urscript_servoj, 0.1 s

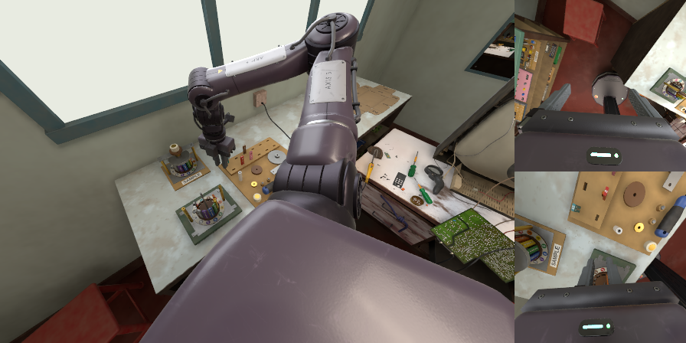R joints -26 112 16 114 -71 14 30, 399 -394 138, 0 2 -100, -100 -7 0, 22. L joints 147 26 -133 95 -75 48 146, 494 179 336, 0 0 -100, 0 -100 0, 110. Torso joints 727. Base. Head -63 50. Camera 89 -71 613, 28 -57 -77, -89 -45 0
servoj([-0.4521, 1.9529, 0.2853, 1.9926, -1.2398, 0.2414, 0.5285]) # right
rq_move(205) # right
servoj([2.5579, 0.4459, -2.3160, 1.6554, -1.3094, 0.8335, 2.5531]) # left
rq_move(0) # left
set_torso([0.727])
set_base([0.000, 0.000, 0.0000])
set_head([-1.1064, 0.8799])

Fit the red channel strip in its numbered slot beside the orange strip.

servoj([-0.3494, 1.8833, 0.1235, 1.8744, -1.2504, 0.2111, 0.5740]) # right
servoj([2.5574, 0.4441, -2.3170, 1.6527, -1.3100, 0.8346, 2.5511]) # left
set_head([-1.1051, 0.8795])
